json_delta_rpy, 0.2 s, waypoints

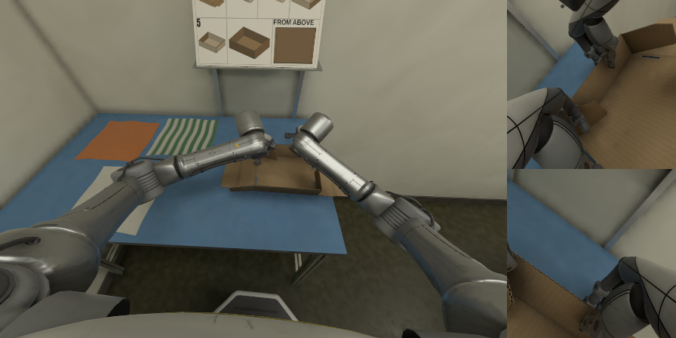R 736 -133 848, 4 0 -100, 100 0 4, 0, tips 17 41 134, 26 54 135, 5 55 136, -11 56 131. L 657 12 848, -13 6 -99, -90 42 14, 29, tips 15 -19 122, 16 -82 124, 7 -47 81, -11 -43 71. Base. Head 5 50. Camera 132 7 1414, 64 6 -77, 9 -100 0

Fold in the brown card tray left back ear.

{"right": {"position": {"x": -0.5, "y": -1.2, "z": -4.8}, "rotation": {"roll": -0.1, "pitch": 0.1, "yaw": -0.3}, "thumb": {"thumb_x": 4.0, "thumb_y": 32.9, "thumb_z": -16.0}, "index": {"index_x": -5.5, "index_y": -17.6, "index_z": -8.4}, "middle": {"middle_x": 0.5, "middle_y": -10.1, "middle_z": -5.1}, "ring": {"ring_x": 0.1, "ring_y": -6.3, "ring_z": -3.0}}, "left": {"position": {"x": -5.0, "y": 8.6, "z": 0.1}, "thumb": {"thumb_x": -0.1, "thumb_y": -0.4, "thumb_z": 0.0}, "index": {"index_x": 0.1, "index_y": -0.3, "index_z": 0.1}, "middle": {"middle_x": 0.7, "middle_y": 0.0, "middle_z": -0.5}, "ring": {"ring_x": 0.0, "ring_y": 0.1, "ring_z": 0.0}}, "base": {"forward": -0.2, "left": 0.0, "turn_left": 0.0}}
